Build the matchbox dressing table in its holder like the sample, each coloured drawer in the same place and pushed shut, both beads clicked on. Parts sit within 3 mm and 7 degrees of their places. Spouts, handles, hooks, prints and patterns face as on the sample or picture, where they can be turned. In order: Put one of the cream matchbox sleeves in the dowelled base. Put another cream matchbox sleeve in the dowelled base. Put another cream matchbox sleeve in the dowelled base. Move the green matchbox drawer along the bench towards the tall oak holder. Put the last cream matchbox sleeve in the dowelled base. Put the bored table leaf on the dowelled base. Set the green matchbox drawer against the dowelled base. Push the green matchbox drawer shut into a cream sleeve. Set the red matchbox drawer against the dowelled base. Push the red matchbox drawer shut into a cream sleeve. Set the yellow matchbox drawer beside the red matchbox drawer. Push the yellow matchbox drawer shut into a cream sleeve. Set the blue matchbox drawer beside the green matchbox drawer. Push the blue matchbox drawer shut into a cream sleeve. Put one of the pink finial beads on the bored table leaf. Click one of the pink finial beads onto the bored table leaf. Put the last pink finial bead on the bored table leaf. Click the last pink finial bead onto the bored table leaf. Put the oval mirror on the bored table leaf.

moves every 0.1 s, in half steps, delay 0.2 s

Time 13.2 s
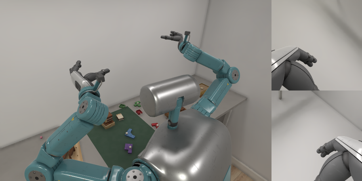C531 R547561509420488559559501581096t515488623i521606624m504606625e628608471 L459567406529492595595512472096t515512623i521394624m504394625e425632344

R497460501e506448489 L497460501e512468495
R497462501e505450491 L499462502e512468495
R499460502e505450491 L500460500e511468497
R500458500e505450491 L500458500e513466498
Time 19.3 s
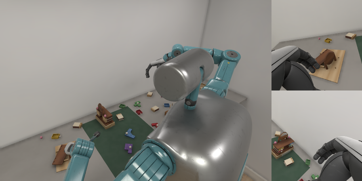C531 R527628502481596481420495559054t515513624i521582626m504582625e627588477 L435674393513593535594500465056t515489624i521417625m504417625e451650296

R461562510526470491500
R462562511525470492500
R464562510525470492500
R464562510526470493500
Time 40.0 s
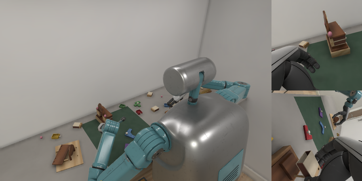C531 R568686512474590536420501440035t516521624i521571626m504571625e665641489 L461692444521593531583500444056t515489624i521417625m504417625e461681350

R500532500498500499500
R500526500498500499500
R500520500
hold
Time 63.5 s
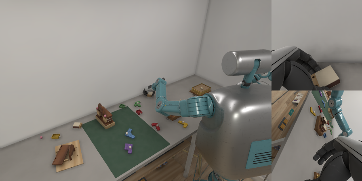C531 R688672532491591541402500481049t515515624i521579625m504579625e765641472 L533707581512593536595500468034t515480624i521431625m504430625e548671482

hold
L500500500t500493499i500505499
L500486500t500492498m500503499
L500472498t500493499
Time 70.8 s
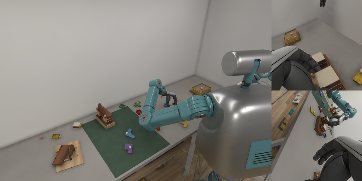C531 R688672532491591541402500481049t515515624i521579625m504579625e765641472 L568690513521593471420500440038t515482625i521429626m504429625e520673451

Lt500503500i500493500
hold
hold
hold
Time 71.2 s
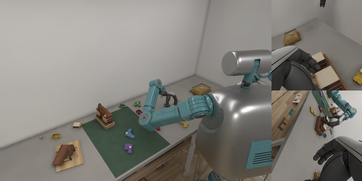C531 R688672532491591541402500481049t515515624i521579625m504579625e765641472 L568690513521593471420500440048t514486625i521422626m504422626e520673451

hold
L500478500
L500456500
L500450500
L500458500
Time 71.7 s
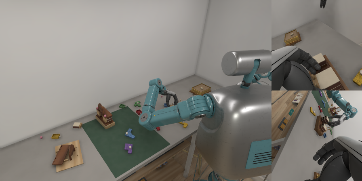C531 R688672532491591541402500481049t515515624i521579625m504579625e765641472 L568687513521593470420499440049t515486625i521422626m504422626e520673452

L500474500
hold
hold
hold
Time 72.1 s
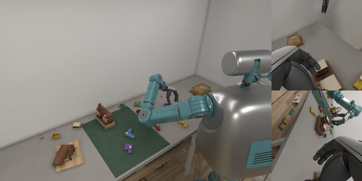C531 R688672532491591541402500481049t515515624i521579625m504579625e765641472 L568680513521593471420499440049t515486625i521422626m504422626e519670455

Li500498500
Lt500506501i498492501m500510495
Lt500516501i496482501m500526480
Lt501523499i495480499m501533461
Lt501521498i496481497m502524456
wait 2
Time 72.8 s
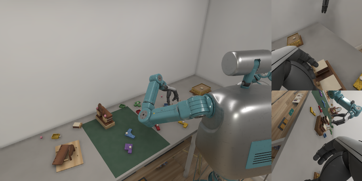C531 R688672532491591541402500481049t515515624i521579625m504579625e765641472 L568680513521593471420499440061t515503625i517403626m505452598e519670455

Lm500500495
Lm500500498
L489502502502498502500t499490502i499510502
L470504507505496505500t499484502i499516502
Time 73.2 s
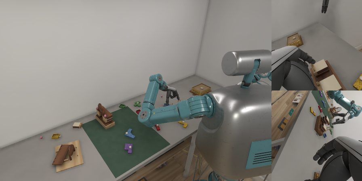C531 R688672532491591541402500481049t515515624i521579625m504579625e765641472 L568680513521593471420499440071t515512623i516394624m506456575e519670455

L447508511509492508500t500484501i500516501
L424512515514486511500t500489500i500512500
L409514518518482515500t500491500i500510500
L399516520517482517500t500498500i500502500e480488462
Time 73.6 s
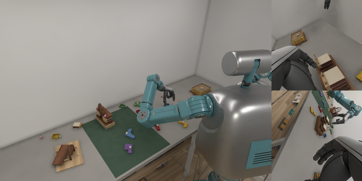C531 R688672532491591541402500480049t515515624i521579625m504579625e765641472 L561681514519595476422499437048t515497625i515411626m506456575e517669453

L396516522517482517500t500494500i500506500m500500498
L396516522519482518500t500497500i500503500m500500499
L397516520517482519500i500504500m500501500
L397516520517482521500t500497500m500500501
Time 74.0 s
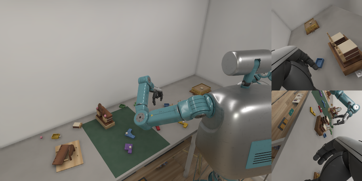C531 R688672532491591541402500481049t515515624i521579625m504579625e765640472 L537685520509599492433500426037t515490625i515418626m506456573e512665443

L396516522517480521500t500499500i500503500
L396518522517480521500t500495499i500507499m500500498
L396518522515480521500t500498500i500500499m501500500
L398516524514482523500t500499500i500498500m500500501
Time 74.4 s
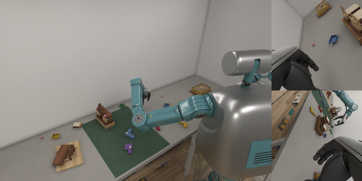C531 R688672532491591541402499481049t515515624i521579625m504579625e765640472 L515689525495600504444500417033t515487625i515422625m506456574e510663439

L398516524512482523500m500500501
L400518523512482523500
L407518522512482523500
L417514522511484520500
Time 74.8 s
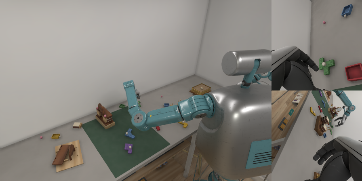C531 R688672532491591541402500481049t515515624i521579625m504579625e765640472 L493692530479597511455500411033t515486625i515420625m506457574e509662439

L432512518507486518500
L449510513504490513500
L468506508503494509500
L487502506
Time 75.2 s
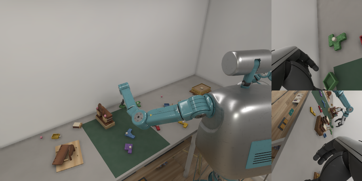C531 R688672532491591541402500481049t515515624i521579625m504579625e765640472 L478694533467593513463500407033t515486625i515420625m506457574e510662441

hold
hold
hold
L500500500
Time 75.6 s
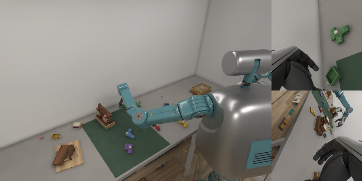C531 R688672532491591541402500481049t515515624i521579625m504579625e765640472 L475695534464592513465500406033t515486625i515420625m506457574e510662443

L500502500
L501512508
L503526519
L502534523
L502536521502500500500
L502534513
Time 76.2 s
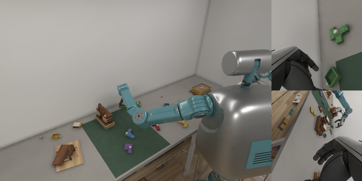C531 R688672532491591541402500481049t515515624i521579625m504579625e765640472 L475697536464592513465500406033t515486625i515420625m506457574e511663445

L501530506
L500526502
L500524500
L500516500
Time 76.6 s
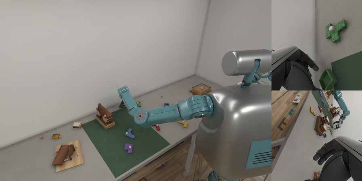C531 R688672532491591541402500481049t515515624i521579625m504579625e765640472 L476705539464592514465501406033t515486625i515420625m506457574e514665448

L500506500
L500500500
hold
hold
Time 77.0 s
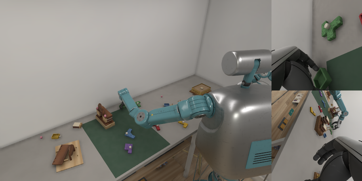C531 R688672532491591541402500481049t515515624i521579625m504579625e765640472 L476708539464592514465501406033t515486625i515420625m506457574e514666448

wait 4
Lt500494500i500505500
hold
Li500505500
Lt500495500i500505500
Lt500496500i500505500
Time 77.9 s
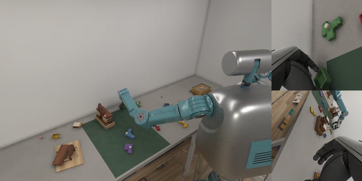C531 R688672532491591541402500481049t515515624i521579625m504579625e765640472 L476708539464592514465501406026t515482625i515424625m506457574e514666448

Lt500496500i500505500
Lt500495500i500505500
Lt500495500i500505500
Lt500499500i500501500
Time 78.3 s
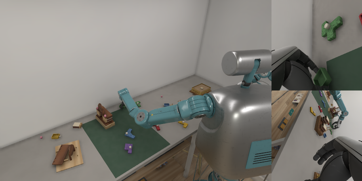C531 R688672532491591541402500481049t515515624i521579625m504579625e765640472 L476708539464592514465501406019t515477625i515429626m506457574e514666448

Lt500496499i500505499m500500499
Lt501494498i501507498m500500497
hold
Lt501492498i501508498m500500497
Lm500500497
Lt500492499i500507499m500500497
Lm500500497
hold
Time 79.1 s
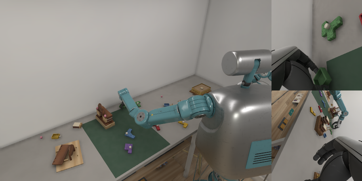C531 R688672532491591541402500481049t515515624i521579625m504579625e765640472 L476708539464592514465501406017t515476624i515431625m506457570e514666448

L500498500m500500497
L500484500
L500470498
L512458492500508500500m500499498
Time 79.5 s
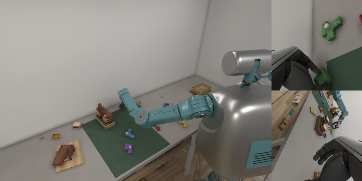C531 R688672532491591541402500481049t515515624i521579625m504579625e765640472 L476707539464592514465501406017t515476624i515431625m506457566e514666448

L527452483500516500500
L544448469500526500500
L558448462500534500500
L565448457500538500500
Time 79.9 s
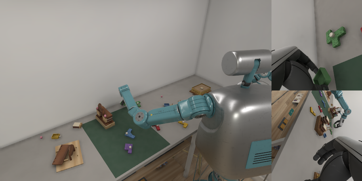C531 R688672532491591541402500481049t515515624i521579625m504579625e765640472 L480698537465592517458501409017t515476624i515431625m506456564e512664445

L567446455498540500500
L567446455498540500500
L569446455500540498500
L570450460500542498500
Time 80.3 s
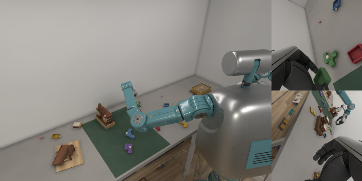C531 R688672532491591541402500480049t515515624i521579625m504579625e765640472 L493687528470592525435500424017t515476624i515431625m506456564e508660435

L572452462500542500500
L573458468498540500500
L576464473498540498500
L579468480500540498500
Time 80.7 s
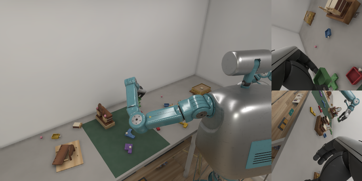C531 R688672532491591541402500481049t515515624i521579625m504579625e765640472 L508677520478592533416500445017t515476624i515431625m506456564e506656429

L582474484500540498500
L585480491500540500500
L588486497500540500500
L591492502500540498500
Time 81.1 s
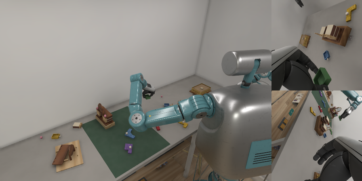C531 R688672532492591541402500481049t515515624i521579625m504579625e765640472 L525671516489592538404500471017t515476624i515431625m506456564e506655430

L592496506498540498500
L594498509498540500500
L596498511500540500500
L596500511500540498500
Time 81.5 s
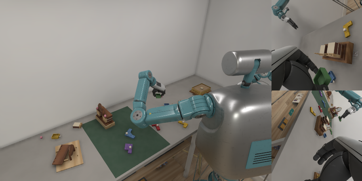C531 R688672532492591541402500481049t515515624i521579625m504579625e765640472 L547669517501592539400500503017t515476624i515431625m506456564e509659444

L596500511500540498500
L595500513500540498500
L595500513500540500500
L595500513500540500500t499493498i502508498
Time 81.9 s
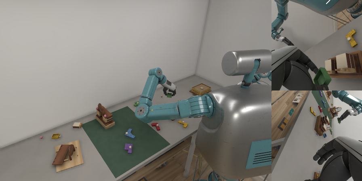C531 R688672532492591541402500481049t515515624i521579625m504579625e765640472 L565669519511592537404500528017t515476624i515431625m506456564e515662455

L595500513500540500500e552498570
L595500513500538498500e549488566
L596500511500538498500e555486565
L596502511500540498500e558482561
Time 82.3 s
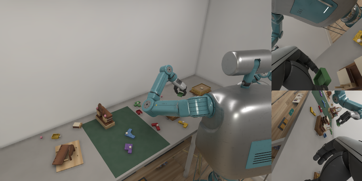C531 R688672532492591541402500481049t515515624i521579625m504579625e765641472 L587669522522592532418500557017t514476624i516432625m506456564e528662474

L591506512500540500500e558476559
L585512513500538500500e564480552
L579520510500538500500t502492499i500507499e563482546
L570530508502540498500e556480537
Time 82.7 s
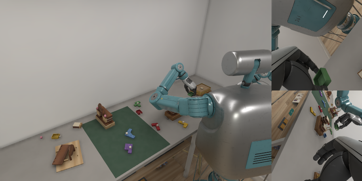C531 R688672532492591541402500481049t515515624i521579625m504579625e765641472 L605670524530592525435501576017t513476624i516432625m506456564e537659484

L557542508502540498500e556488530
L543552508500536498500e545490522
L530560505500532500500e531488518
L513564504500528500500e518484511
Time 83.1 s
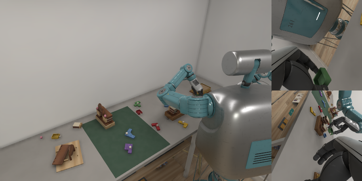C531 R688672532492591541402500481049t515515624i521579625m504579625e765641472 L620679525537592514462501592017t515476624i515431626m506456564e552655493

L504568503500526500500e515488509
L500570502502524500500e517498505
L500570502502524500500
L500558502500520500500
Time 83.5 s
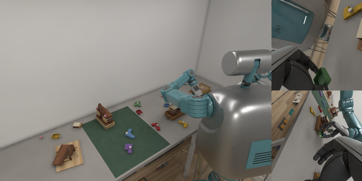C531 R688672532492591541402500481049t515515624i521579625m504579625e765640472 L621691526539592508478501598017t515476624i515431626m506456564e555652495

L498546500500516500500
L500526500
L500510500
L500500500500500500500
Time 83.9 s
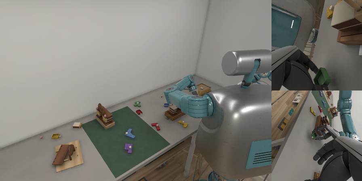C531 R688672532492591541402500481049t515515624i521579625m504579625e765640472 L621702526540592503492501600017t515476624i515431626m506456564e560655495

L500500500
hold
L500506500
L498518502498500502500
L498526502
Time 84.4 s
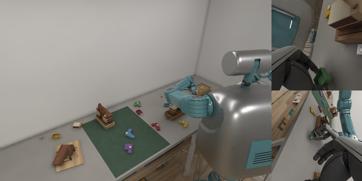C531 R688672532491591541402500481049t515515624i521579625m504579625e765640472 L621703526540592503492501600017t515476624i515431626m506456564e561656495

L498524502498500502500
L498516502
hold
hold
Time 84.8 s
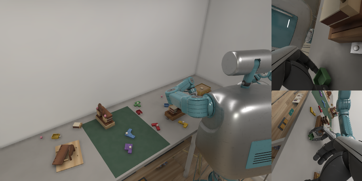C531 R688672532491591541402500481049t515515624i521579625m504579625e765640472 L621708526539592501492502600017t515476624i515431626m506456564e563657495

hold
Lt500496499i500504499
Lt500499500i500501500
Lt500501500i500499500
Lt500502500i500498500
Lt500502500i500498500
Lt500503500i500497500
Lt500507500i500492500m500501503
Lt500508500i500491500m500500506
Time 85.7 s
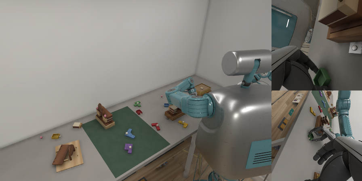C531 R688672532491591541402500481049t515515624i521579625m504579625e765640472 L621708526539592501492502600021t514478624i515429626m506456564e563657495

Lt501506500m500500506
Li501497500m500500506
Lm500500505
Lt500501500
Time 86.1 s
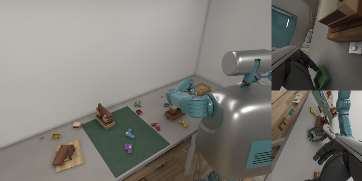C531 R688672532491591541402500481049t515515624i521579625m504579625e765640472 L621708526539592501492502600032t515485624i515420626m506456570e563657495

Lm500500502
hold
hold
R499498504498508500500t500497500i500503500m500503500 L496480499
R498496510498518500500 L490458500500498500500
